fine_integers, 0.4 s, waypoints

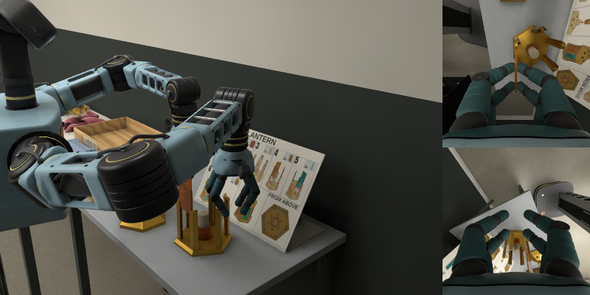R 427 -293 271, 0 0 -100, -98 18 0, 22, tips 18 -19 131, 19 20 131, -19 19 131, -19 -19 131. L 421 -23 241, -1 0 -100, 97 25 0, 0, tips 19 6 131, 19 -8 131, -19 -8 130, -19 7 130. Base. Camera 61 -1004 704, 40 84 -35, 90 -43 1
42694,-29284,27059,-20053,24157,-39,2239,1843,-1903,13117,1857,1956,13111,-1857,1938,13094,-1857,-1923,13103,42069,-2297,24146,-19222,-24793,43,0,1857,631,13058,1857,-779,13053,-1857,-773,13011,-1857,652,13023,0,0,0

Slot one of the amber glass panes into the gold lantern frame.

42708,-29221,27059,-20059,24163,-50,2232,1812,-1950,13091,1857,1979,13122,-1857,2024,13125,-1857,-2011,13130,42067,-2283,17326,-19117,-24886,49,0,1857,-491,12540,1857,1109,12034,-1857,1000,12076,-1857,-1040,12085,10,-8,-4
